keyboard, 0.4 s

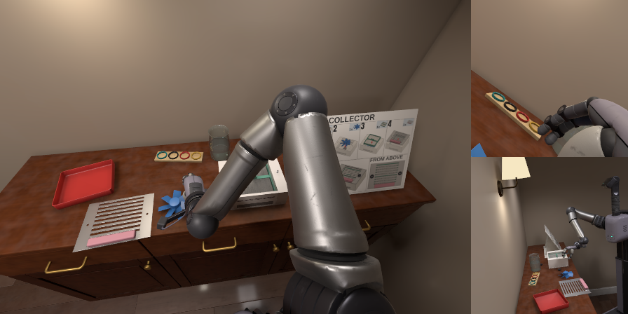R -152 504 348, -35 85 40, -7 -45 89, 28, tips 12 19 104, 20 60 106, 5 59 106, -8 33 55. Base. Head -33 46. Camera 1486, 0 72 70, 100 0 0

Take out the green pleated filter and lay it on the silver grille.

> d84 f2 w37 k1 e2 l7
